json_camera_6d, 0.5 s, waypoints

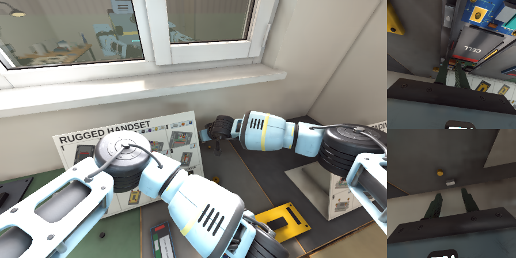R 59 42 690, -23 23 95, -93 24 -29, 47. L 85 272 445, -17 22 96, -96 20 -22, 19. Base. Head -3 41. Camera 537, 0 -75 -66
{"right": {"position": [0.059, 0.042, 0.690], "rotation": [0.296, 0.942, -0.156, -0.927, 0.244, -0.286], "gripper": 0.047}, "left": {"position": [0.085, 0.272, 0.445], "rotation": [0.239, 0.954, -0.180, -0.956, 0.198, -0.217], "gripper": 0.019}, "base": [0.000, 0.000, 0.000], "head": [-0.050, 0.720]}

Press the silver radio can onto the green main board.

{"right": {"position": [0.058, 0.043, 0.690], "rotation": [0.296, 0.942, -0.156, -0.926, 0.244, -0.287], "gripper": 0.047}, "left": {"position": [0.077, 0.242, 0.419], "rotation": [0.310, 0.934, -0.175, -0.935, 0.267, -0.232], "gripper": 0.019}, "base": [0.000, 0.000, 0.000], "head": [-0.049, 0.720]}
